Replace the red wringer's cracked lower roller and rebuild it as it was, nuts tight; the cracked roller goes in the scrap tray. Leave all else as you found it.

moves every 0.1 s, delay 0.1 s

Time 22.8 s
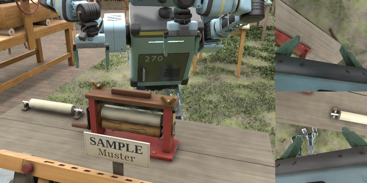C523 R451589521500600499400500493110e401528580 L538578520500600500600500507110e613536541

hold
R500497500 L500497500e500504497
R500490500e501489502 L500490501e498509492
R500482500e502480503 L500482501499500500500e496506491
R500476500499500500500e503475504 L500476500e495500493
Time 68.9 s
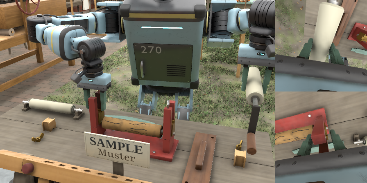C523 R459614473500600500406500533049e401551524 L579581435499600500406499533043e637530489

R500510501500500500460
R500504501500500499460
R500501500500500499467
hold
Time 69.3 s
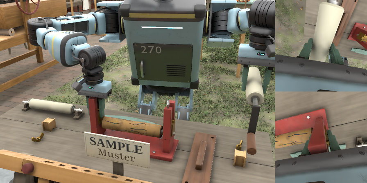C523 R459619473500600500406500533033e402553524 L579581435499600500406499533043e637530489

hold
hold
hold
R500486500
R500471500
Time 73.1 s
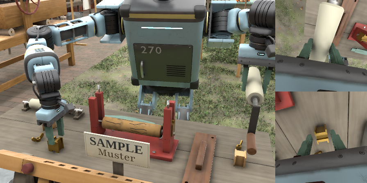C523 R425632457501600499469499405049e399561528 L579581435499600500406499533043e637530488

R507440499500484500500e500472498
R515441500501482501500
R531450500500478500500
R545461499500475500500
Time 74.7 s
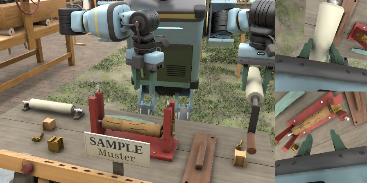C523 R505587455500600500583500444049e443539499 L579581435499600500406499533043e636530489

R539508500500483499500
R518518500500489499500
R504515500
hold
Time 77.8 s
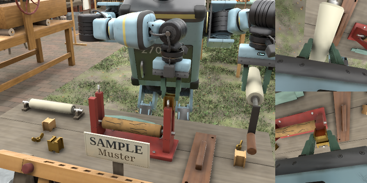C523 R523593455500600500595500468033e457544496 L579581435499600500406499533043e637530488

R508468516500520500500e502477504
R509487520500536500500
R510502524500544500500
R511508527500546500500e498497501
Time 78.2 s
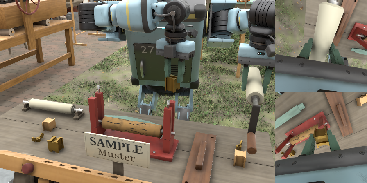C523 R527582463500600499577500436033e458536497 L579581435499600500406499533043e637530489

R512512528500546500500e502497500
R513515527500546500500e503498500
R511519526500546500500e503503499
R510520524500546500500e504503499
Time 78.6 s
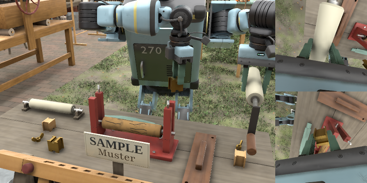C523 R532588474500600499518499402033e458535497 L579581435499600500406499533043e636530488

R509529522500538500500e506507498
R509538520500526500500e507513497
R507548516500514500500e506522496
R504555510e505528496
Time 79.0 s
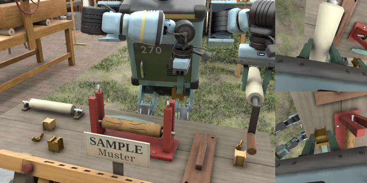C523 R536603483500600499470499405033e460539496 L579581435499600500406499533043e637530488

R501559505e505531497
R500556502e506531498
R500546501e506526499
R499534501e504520500
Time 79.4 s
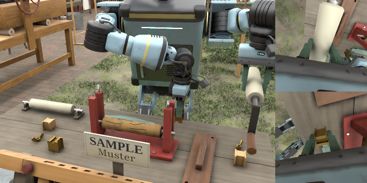C523 R537629485500600500468499405033e463552495 L579581435499600500406499533043e637530488

R500521500e503512501
R500515501e502509501
R500507501e501504500
Re500501500
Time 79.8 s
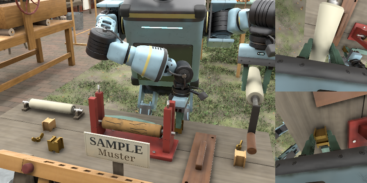C523 R537638485500600499468499405033e464559495 L579581435499600500406499533043e637530489

hold
hold
R499501500500500500516
hold
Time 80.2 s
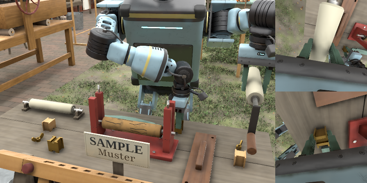C523 R537638485500600499468499405033e464559495 L579581435499600500406499533043e637530489

hold
hold
R500499501500500500517
R500487500
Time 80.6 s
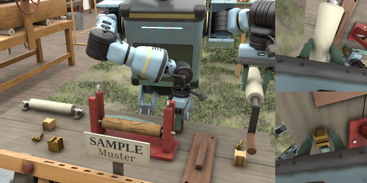C523 R537638485500600499468499405056e464559495 L579581435499600500406499533043e637530488

R499471500500501500500
R487458498500502500500e484473500
R473452496500503500500e469467503
R458456495500504500500
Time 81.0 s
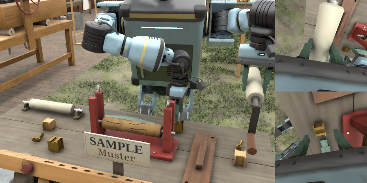C523 R533625484500600499466499406066e461553495 L579581435499600500406499533043e637530488

R447464494500504500500
R441470493501504500500
R441470492501504500500e446483521
R442471492500503501500e451482524
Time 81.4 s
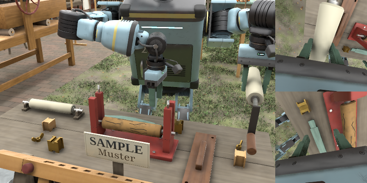C523 R510609481500600500460500408066e439543500 L579581435499600500406499533043e637530489

R445472493500503501500e455486526 L500497501
R458488495501503500500e468494520
R475508497500503500500e483506510
R489514500e493509503
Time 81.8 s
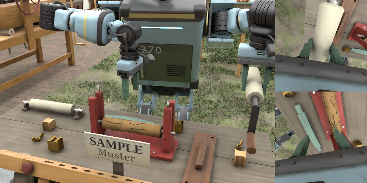C523 R489601479501600500456500410066e420537510 L579581435499600500406499533043e637530489

Re498502501
R500501500
hold
hold
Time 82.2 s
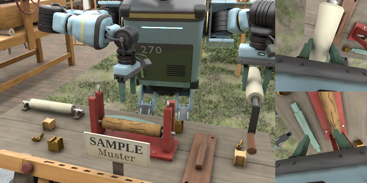C523 R488604478500600499455499411066e418539511 L579581435499600500406499533043e637530489

B504496508
B513489524
B522482539
L497498498501500499500 B526479543
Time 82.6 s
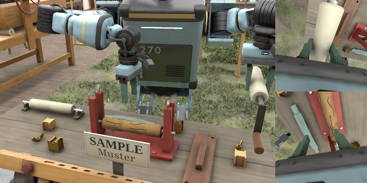C523 R490604474500600499459499409066e418539505 L583581435498600500404499528043e637530490

B522482536
B512490520
hold
hold
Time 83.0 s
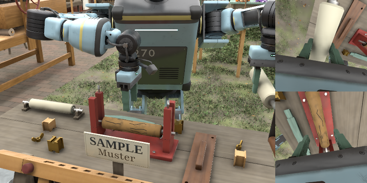C523 R490605463500600500468500405066e417539487 L587581432499600501402499520043e637530494

R501499502500500500500
hold
hold
hold
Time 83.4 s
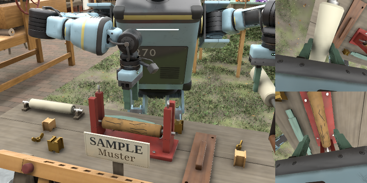C523 R491604464500600500467500406066e418539487 L587581433499600500402499520043e637530494

hold
R500512500
R500525499
R500534500
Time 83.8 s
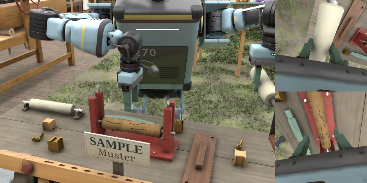C523 R491608464500600500467500405066e418540487 L587581434499600500402499520043e637530494

R500535500
R500535501e503516497
R500531501
R500524501
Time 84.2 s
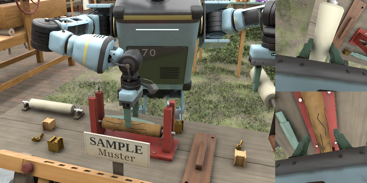C523 R491623464500600500467500405066e419548485 L587581433499600500402499520043e637530494

R500516500500500500460
R500508500500499500460
R500503500499500500460
R499501501499500500460
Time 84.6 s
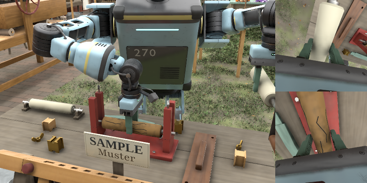C523 R491629464500600499468499405044e420552485 L587581433499600500402499520043e637530494

R500500502500500500490
R500500502501500500490
R500500501501500500490
hold
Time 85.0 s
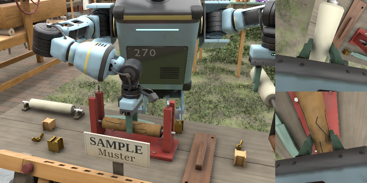C523 R491629464500600499468499405043e420552485 L587581433499600500402499520043e637530494

R500500501500500500500
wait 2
R500486501
R500470501
R500456500e497476503
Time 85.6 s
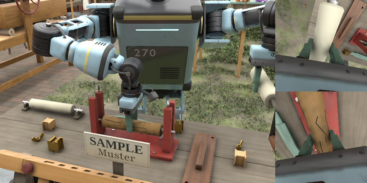C523 R491626464500600500468500405044e420552485 L587581433499600501402499520043e637530494

R500452500e497473504
R500452500e496474505
R499453500e498476505
R495451498499500500500e496476507
